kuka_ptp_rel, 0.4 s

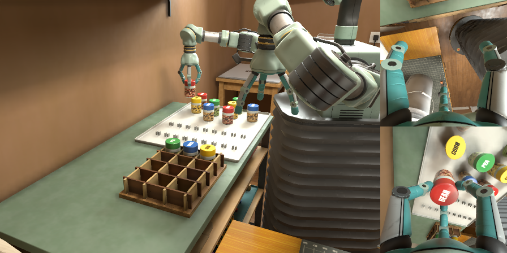R joints 97 54 -90 57 -130 119 -9, 560 -512 196, 0 0 -100, -88 48 0, 49, tips 0 -31 146, 28 17 146, -28 17 146. L joints 110 57 -69 133 -108 139 -60, 303 255 328, 0 0 -100, 0 -100 0, 142, tips 0 82 147, 71 -41 147, -71 -41 147. Torso joints 350. Base. Camera 444 1089 594, 7 -93 -37, -100 -7 0

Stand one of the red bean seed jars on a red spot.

R: PTP_REL {A1 0.01, A2 -0.01, A3 0.00, A4 0.06, A5 -0.02, A6 0.02, A7 0.05}
R: GRIP(33.6)
L: PTP_REL {A1 0.00, A2 0.07, A3 -0.02, A4 0.00, A5 -0.01, A6 -0.01, A7 -0.07}
SET_base({forward 0.0, left -0.1, turn_left 5.90})
